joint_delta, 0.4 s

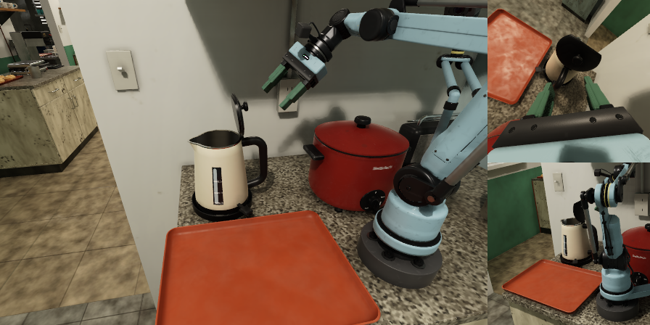R joints 31 -16 86 43 79 59, 349 -42 315, 50 48 -72, 86 -20 47, 58. Camera 56 517 478, 50 -71 -49, -82 -57 -1

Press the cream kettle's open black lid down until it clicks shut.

R483511559559482887500
